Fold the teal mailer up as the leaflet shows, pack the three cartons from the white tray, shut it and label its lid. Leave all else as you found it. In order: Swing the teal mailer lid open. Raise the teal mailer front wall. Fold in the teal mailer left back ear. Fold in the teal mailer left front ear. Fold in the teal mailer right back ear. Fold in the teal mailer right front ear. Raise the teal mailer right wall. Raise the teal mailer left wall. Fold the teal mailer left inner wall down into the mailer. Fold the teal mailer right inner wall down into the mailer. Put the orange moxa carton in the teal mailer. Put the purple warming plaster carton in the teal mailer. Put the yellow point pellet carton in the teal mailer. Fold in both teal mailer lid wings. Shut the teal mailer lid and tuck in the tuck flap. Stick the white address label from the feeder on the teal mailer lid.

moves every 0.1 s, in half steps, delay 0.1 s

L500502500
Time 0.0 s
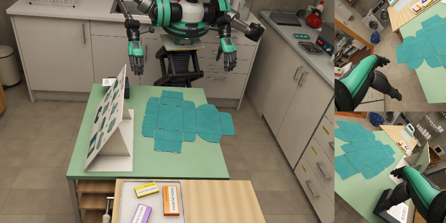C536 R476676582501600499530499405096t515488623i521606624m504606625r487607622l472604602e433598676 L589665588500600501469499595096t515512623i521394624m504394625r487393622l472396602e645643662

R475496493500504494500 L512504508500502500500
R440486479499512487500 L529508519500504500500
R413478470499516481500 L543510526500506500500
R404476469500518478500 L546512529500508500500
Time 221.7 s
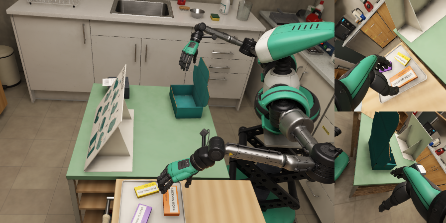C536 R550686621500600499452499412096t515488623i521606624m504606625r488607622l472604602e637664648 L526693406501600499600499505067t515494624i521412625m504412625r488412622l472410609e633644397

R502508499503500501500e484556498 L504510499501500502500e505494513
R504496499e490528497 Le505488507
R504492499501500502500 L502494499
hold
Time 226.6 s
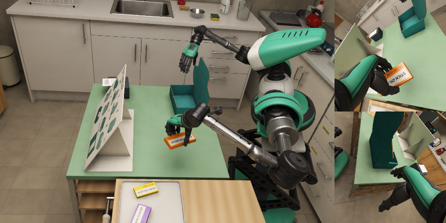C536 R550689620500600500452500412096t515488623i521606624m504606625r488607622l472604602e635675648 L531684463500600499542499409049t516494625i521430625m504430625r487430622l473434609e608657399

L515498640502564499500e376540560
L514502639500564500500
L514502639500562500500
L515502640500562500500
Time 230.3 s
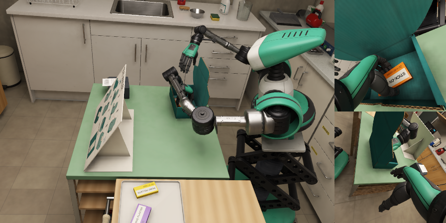C536 R550689621500600500452500412096t515488623i521606624m504606625r488607622l472604602e635675648 L543715560499600499411499454058t514499624i521426625m504426625r487425622l473429609e554676478

Lt501496500i500487499m500487499r500493499l500488500
Lt501494500i500499500m500492499
L500500500t500494500i500504501l500499500
Lm500503501
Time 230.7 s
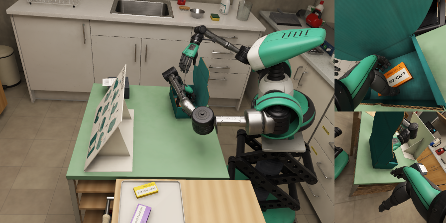C536 R550689621500600500452500412096t515488623i521606624m504606625r488607622l472604602e635675648 L543715560499600499411499454072t515496624i521409625m504408624r487414621l473412609e554676478

L502498499m500506501
L502492499m500506501
L500462500t500499500
L499428498
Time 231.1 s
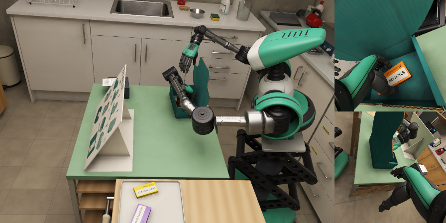C536 R550689621500600500452500412096t515488623i521606624m504606625r488607622l472604602e635675648 L543714559499600499411499454065t515493624i521414626m504413625r487414621l473412609e554676478

L498408494
L495408487e494454500
L489420466e493458483
L482434445499500498500e495468465
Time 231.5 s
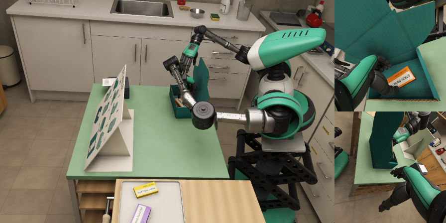C536 R550689621500600500452500412096t515488623i521606624m504606625r488607622l472604602e635675648 L542700559499600500411499454063t515493624i521414626m504414625r487414621l473412609e553669479

L478444429
L475454422500496500500
L473472401500478500500
L470490381499458498500e514510374
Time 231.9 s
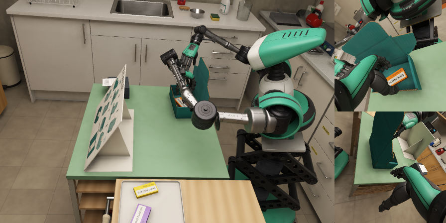C536 R550689621500600500452500412096t515488623i521606624m504606625r488607622l472604602e635675648 L538685545499600500412499453063t515493624i521414626m504414625r487414621l473412609e552664469

L466502367499446498500e527512358
L468502366499444498500e542508363
L469502368500444500500
L468500371500444500500
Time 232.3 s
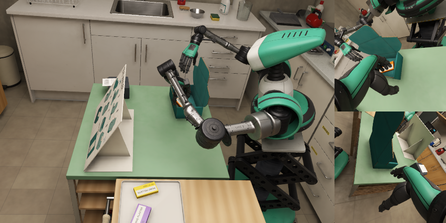C536 R550689620500600500452500412096t515488623i521606624m504606625r488607622l472604602e635675648 L531684519500600500433500426063t515493624i521414626m504414625r487414621l473412609e557666443

L468502371499444498500
R500502500 L467502369499444498500
L467502369500444500500e576486416
L469502368500444500500e578482426
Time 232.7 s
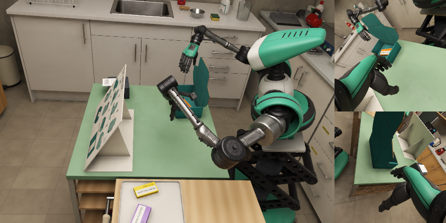C536 R550689621500600500452500412096t515488623i521606624m504606625r488607622l472604602e635675648 L525684493500600500467500406063t515493624i521414626m504414625r487414621l473412609e571667421

L469500368500444500500e576482437
L469504368500446500500e569486451
L467506369500444500500e565484459
L467508369500444500500
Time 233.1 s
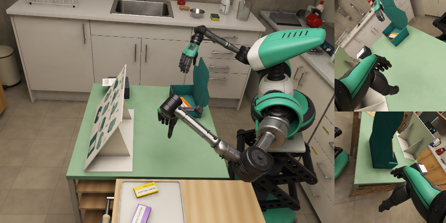C536 R550689621500600500452500412096t515488623i521606624m504606625r488607622l472604602e635675648 L520684469500600500501500400063t515493624i521414626m504414625r487414621l473412609e587663407

L467510369500444500500
L467510369498444501500
L467510369498444501500
L470508370500444500500
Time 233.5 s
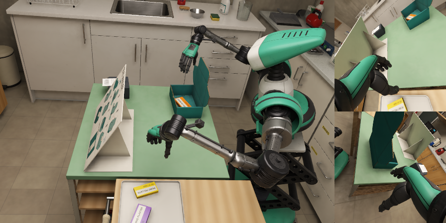C536 R550689621500600500452500412096t515488623i521606624m504606625r488607622l472604602e635675648 L512686438501600500545500411063t515493624i521414626m504414625r487414621l473412609e598660402

L468508371500444500500
L467510369498444501500
L468520371498442501500
L468534377500440500500
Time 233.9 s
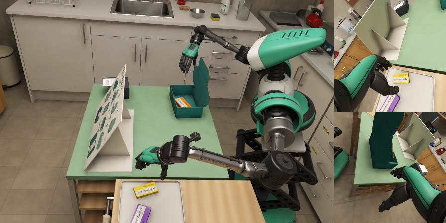C536 R550689621499600500452500412096t515488623i521606624m504606625r488607622l472604602e635675648 L506687411501600501576500435063t515493624i521414626m504414625r487414621l473412609e602659400

L471560389500440500500
L476578408498446501500
L485560446498466501500
L494526481
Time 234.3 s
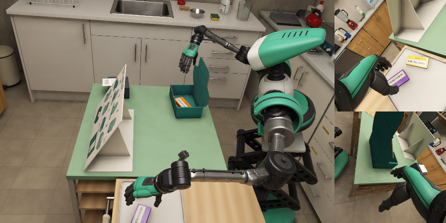C536 R550689620500600500452500412096t515488623i521606624m504606625r488607622l472604602e635675648 L500698388501600501596500471063t515493624i521414626m504414625r487414621l473412609e602660400

hold
hold
hold
hold
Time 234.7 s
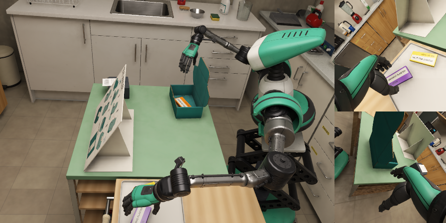C536 R550689621500600500452500412096t515488623i521606624m504606625r488607622l472604602e635675648 L500700386500600501597500477063t515493624i521414626m504414625r487414621l473412609e602660400

L499502503
L499502503
hold
hold
L499524498t500498500m500502500r500501500l500501500
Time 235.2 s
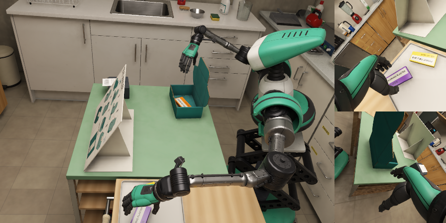C536 R550689621500600500452500412096t515488623i521606624m504606625r488607622l472604602e635675648 L500701386500600500597500477063t515493624i521414626m504414625r487414621l473412609e602660400

L497548497500502500500t500497500m500501500
L497560497t500492500i500503500m500502500l500501500
L497558497t500499500i500498500m500501500
L499548498t500502500i500501500
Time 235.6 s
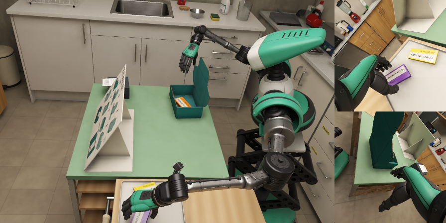C536 R550689621500600500452500412096t515488623i521606624m504606625r488607622l472604602e635675648 L499708386501600500597500476059t515489624i521415626m504415626r488415621l473413609e601661401

L500534500
L500518500
hold
L502508499
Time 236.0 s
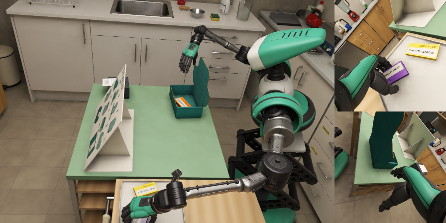C536 R550689621499600500452500412096t515488623i521606624m504606625r488607622l472604602e635675648 L499715385500600500597500476059t515490624i521415626m504416625r488415621l473413609e601662401

Lm500499500
Lt500498500m500503500r500503500l500502500
Lt500492500i500506499m500509500r500509500l500508500
L501508502t500488500i500510499m500512500r500512500l500511500
Li501511500m500512500r500512500l499510500
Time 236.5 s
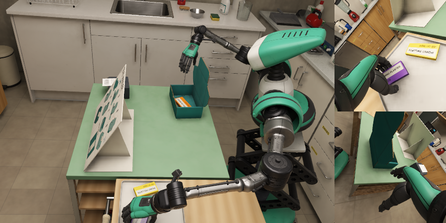C536 R550689621500600500452500412096t515488623i521606624m504606625r488607622l472604602e635675648 L499715385500600500597500476057t515490624i520417626m504419625r488418621l473417610e601662401

L498508501t500493500i501511500m500502500r500505500l499509500
Lt501494499i500500499r500501500l500502500
Lt501486498i499501499m500501499r500501500
Lt502481497i499504499m500503499
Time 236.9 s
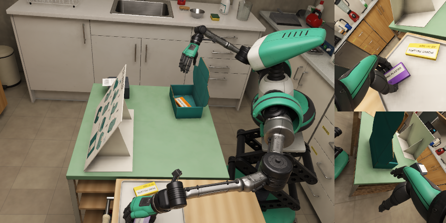C536 R550689621500600500452500412096t515488623i521606624m504606625r488607622l472604602e635675648 L499715385500600500597500476047t515487625i521425626m504425625r487426622l472428610e601662401

Lt501482497i500506499
Lt501481497i500509499m500507499r500503499l500502500
Li500510499
hold
L500506500t500481497i500509499
hold
L500504500
L500486500
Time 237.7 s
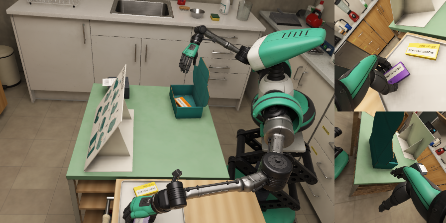C536 R550689621500600500452500412096t515488623i521606624m504606625r488607622l472604602e635675648 L499715385500600500597500476045t515485624i521425625m504425625r487426622l473428610e601662401

L500462500500504500500
L501418502500520500500
L504386509498538501500
L513386542500552500500
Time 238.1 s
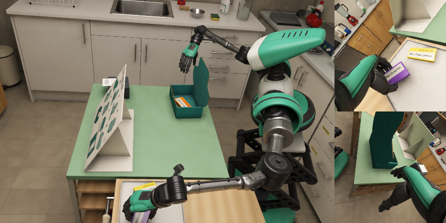C536 R550689620500600500452500412096t515488623i521606624m504606625r488607622l472604602e635675648 L499704386500600500594500467045t515485624i521425625m504425626r487426622l473428610e600662401

L521412580500556500500
L528448609499556498500
L534474624499552498500
L537488632499550498500
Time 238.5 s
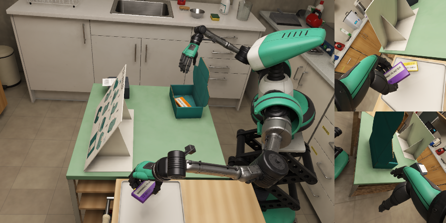C536 R550689621500600500452500412096t515488623i521606624m504606625r488607622l472604602e635675648 L503688402500600499576499435045t515485624i521425625m504425626r487426622l473428610e597661402

L537492636500548500500
L537492636502548499500
L537492636502548499500
L534492635502548499500t499481497r501502500e475504508
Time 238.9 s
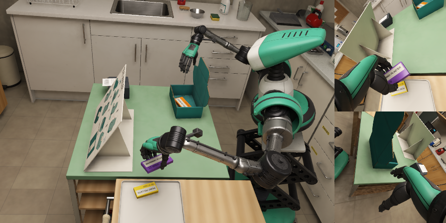C536 R550689621500600500452500412096t515488623i521606624m504606625r488607622l472604602e635675648 L509686426500600499553499415045t515485624i521425625m504425626r487426622l473428610e599661402

L534494635502548499500e467502513
L537492636502548499500
L537496636501548497500
L536498634499548498500
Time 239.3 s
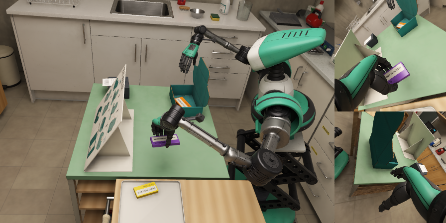C536 R550689620500600500452500412096t515488623i521606624m504606625r488607622l472604602e635675648 L517684457500600499518499402045t515485624i521425625m504425626r488425622l473428610e592662404

L534500635500548500500
L536502634502548499500
L535500632502548499500e429510560
L535500632500548500500e429506569
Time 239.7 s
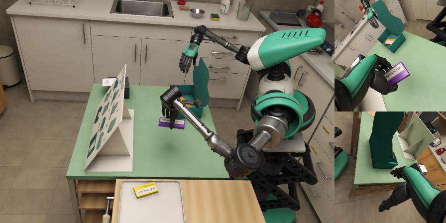C536 R550689621500600500452500412096t515488623i521606624m504606625r488607622l472604602e635675648 L523684481500600499488499401045t515485624i521425625m504425626r488425622l473428610e579665413

L535500632500546500500e427506583
L535502632500546500500e430508595
L534502633503546501500e436502603
L535504632502546499500e444500613
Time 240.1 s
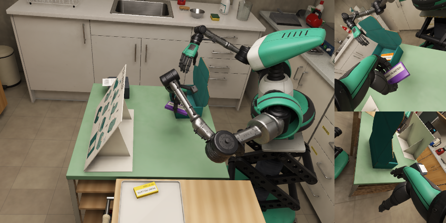C536 R550689621500600500452500412096t515488623i521606624m504606625r488607622l472604602e635675648 L530684512500600499452499412045t515485624i521425625m504425626r488425622l473428610e564666430

L534506633500546500500e452498622
L534510633501548502500e462494631
L534514633501548502500e473492638
L531516632500548500500e488488643
